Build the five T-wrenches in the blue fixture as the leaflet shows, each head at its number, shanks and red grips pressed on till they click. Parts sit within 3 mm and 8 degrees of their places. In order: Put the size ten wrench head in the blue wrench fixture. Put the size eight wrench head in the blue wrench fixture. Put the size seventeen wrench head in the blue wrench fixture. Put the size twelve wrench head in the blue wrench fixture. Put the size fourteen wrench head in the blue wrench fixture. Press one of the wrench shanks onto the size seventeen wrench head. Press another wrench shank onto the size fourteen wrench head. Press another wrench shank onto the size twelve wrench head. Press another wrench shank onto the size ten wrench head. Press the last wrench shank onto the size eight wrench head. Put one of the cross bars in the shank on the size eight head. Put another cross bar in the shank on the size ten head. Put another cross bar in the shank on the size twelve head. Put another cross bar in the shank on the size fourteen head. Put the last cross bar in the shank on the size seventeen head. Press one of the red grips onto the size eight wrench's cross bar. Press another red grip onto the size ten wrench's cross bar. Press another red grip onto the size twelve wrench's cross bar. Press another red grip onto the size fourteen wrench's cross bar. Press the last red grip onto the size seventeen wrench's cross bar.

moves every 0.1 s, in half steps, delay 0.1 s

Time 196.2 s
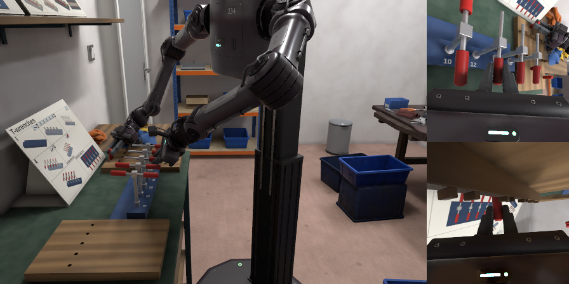C520 R395631575456545422587500451015e461531640 L453612511442565549505442582015e534531422

R504442498501500497500 L504498498498500496500
R512428488502500486500
R522428477504502474500 L504498500501498497500
R527448468506504464500 L504498500500498496500
R533474461507506457500 L504496498
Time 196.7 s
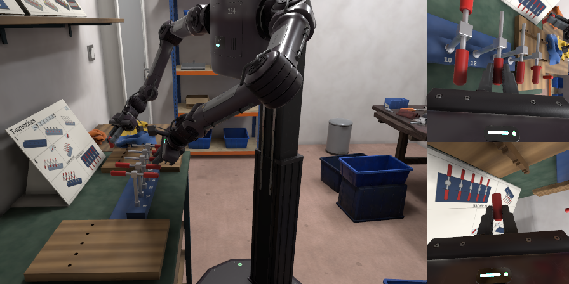C520 R398615571464555425585486449015e458511645 L454612511444567548502443582015e533531422

R534484460505506454500 L502496499501500497500
R535484462505506454500 L502496499500500496500
R535482462508506455500
R536482459508504455500 L504496500501498497500
R536482459506504455500 L504498500501498497500
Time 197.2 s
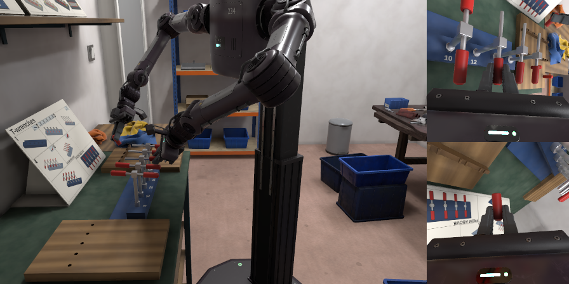C520 R407611560488570430568455442015e457507645 L454611511446569548500443582015e533530422

R535484455505506454500 L504498500
R530488446507506453500 L502498499499500498500
R525490436507506453500 L502498499
R520494425508506455500
R517498417508504455500e456576428
